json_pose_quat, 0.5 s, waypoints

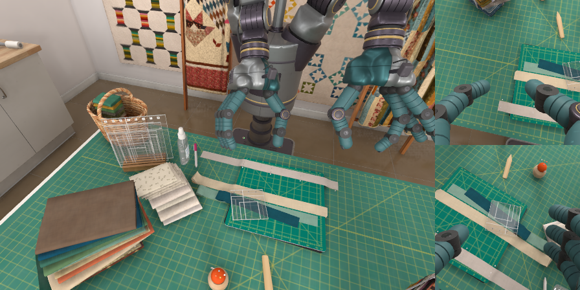R 753 61 225, 59 20 -78, 51 -84 17, 133, tips 0 -82 232, 37 80 234, 0 80 234, -37 80 235. L 717 353 273, 52 11 -85, 21 -98 0, 59, tips 0 45 232, 37 -164 206, 0 -43 234, -37 -164 207. Camera 1299 134 718, -68 -23 -69, -32 95 0
{"right": {"position": [0.753, 0.061, 0.225], "rotation": [0.006, -0.902, -0.280, -0.330], "gripper": 0.133, "thumb": [0.000, -0.082, 0.232], "index": [0.037, 0.080, 0.234], "middle": [0.000, 0.080, 0.234], "ring": [-0.037, 0.080, 0.235]}, "left": {"position": [0.717, 0.353, 0.273], "rotation": [0.028, -0.956, -0.099, -0.274], "gripper": 0.059, "thumb": [0.000, 0.045, 0.232], "index": [0.037, -0.164, 0.206], "middle": [0.000, -0.043, 0.234], "ring": [-0.037, -0.164, 0.207]}}

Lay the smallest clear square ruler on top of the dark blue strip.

{"done": true}
